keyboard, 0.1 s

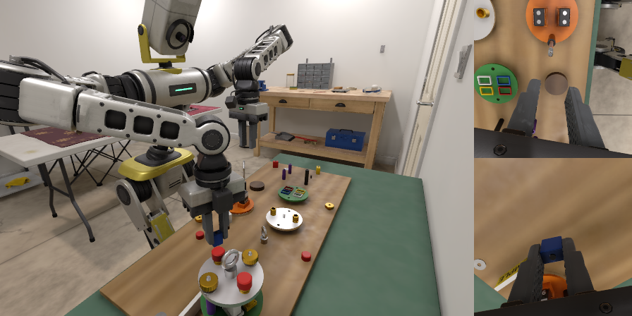R -48 322 403, 0 100 -1, 85 0 53, 21. L 28 225 698, 0 100 -1, -70 1 71, 27. Base. Camera 424, -1 36 93, 100 2 0

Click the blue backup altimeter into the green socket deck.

R> d14 f1 w21 e4 x21 L> d11 f9 w20 q3
